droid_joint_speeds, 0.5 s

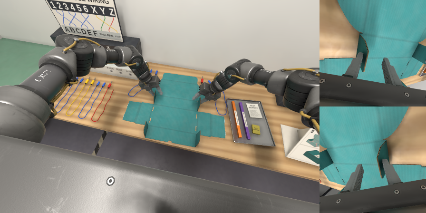R joints 76 16 -111 58 -43 19 -43, 615 -115 74, 0 42 -91, 1 -91 -42, 45. L joints 77 18 -114 60 -41 20 -41, 614 131 74, 0 -42 -91, 0 -91 42, 45. Torso joints 861. Base. Camera 117 14 742, 52 10 -85, 20 -98 0

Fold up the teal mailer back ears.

[-0.13, -0.26, -0.03, -0.31, 0.06, 0.03, 0.00, 0.59, -0.13, -0.25, -0.02, -0.29, 0.05, 0.01, 0.01, 0.60, 0.000, 0.000, 0.000, 0.000]
